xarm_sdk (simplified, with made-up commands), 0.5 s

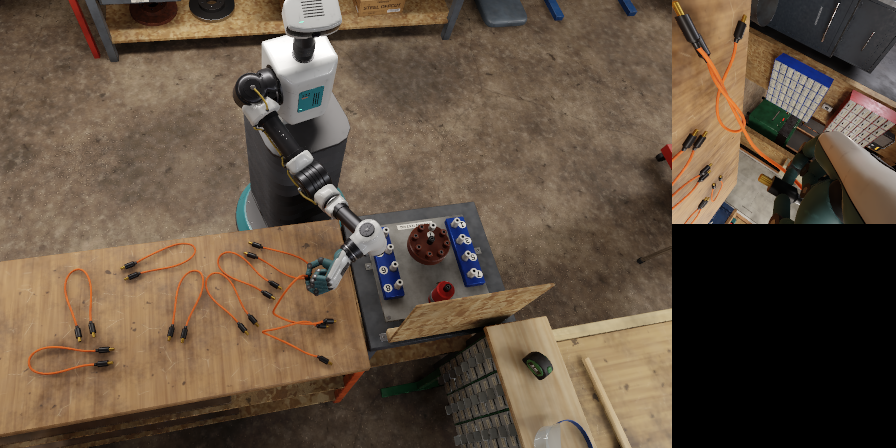R 620 -261 1067, -41 -86 -29, 91 -39 -13, 2, tips 18 35 106, 18 59 108, 6 45 63, -10 43 56, -22 42 51. Base. Camera 1045 -512 2387, -37 28 -89, 43 90 10
arm.set_servo_cartesian([619.6, -260.6, 1067.3, -154.9, 71.6, 90.7])
arm.set_gripper_position(17)
arm.move_thumb(18.4, 35.1, 105.6)
arm.move_index(18.3, 59.4, 108.0)
arm.move_middle(6.2, 44.7, 62.5)
arm.move_ring(-10.1, 43.1, 55.8)
arm.move_little(-22.1, 42.1, 51.1)
base.move(0.0, 0.0, 0.0)

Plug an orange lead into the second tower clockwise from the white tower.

arm.set_servo_cartesian([613.5, -267.1, 1144.0, -181.1, 80.9, 59.1])
arm.set_gripper_position(0)
arm.move_thumb(21.6, 62.2, 85.5)
arm.move_index(26.2, 27.4, 80.0)
arm.move_ring(-10.3, 43.3, 55.6)
arm.move_little(-21.7, 42.1, 51.2)
